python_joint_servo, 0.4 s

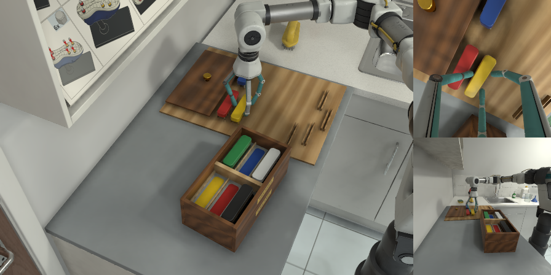R joints 74 69 -77 93 -97 88 32, 499 -383 43, 0 0 -100, -99 15 0, 50, tips 0 -31 200, 27 16 199, -27 16 199. Torso joints 418. Base. Camera 301 682 1087, 20 -64 -74, -96 -29 0
arm.servo_j([1.286, 1.205, -1.341, 1.628, -1.686, 1.530, 0.561])
arm.gripper.move(0.050)
arm.move_thumb(0.000, -0.031, 0.200)
arm.move_index(0.027, 0.016, 0.199)
arm.move_middle(-0.027, 0.016, 0.199)
torso.move(0.418)
base.move(0.000, 0.000, 0.000)

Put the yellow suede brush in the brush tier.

arm.servo_j([1.282, 1.205, -1.342, 1.627, -1.688, 1.524, 0.562])
arm.gripper.move(0.042)
arm.move_thumb(0.000, -0.026, 0.200)
arm.move_index(0.023, 0.014, 0.199)
arm.move_middle(-0.023, 0.014, 0.199)
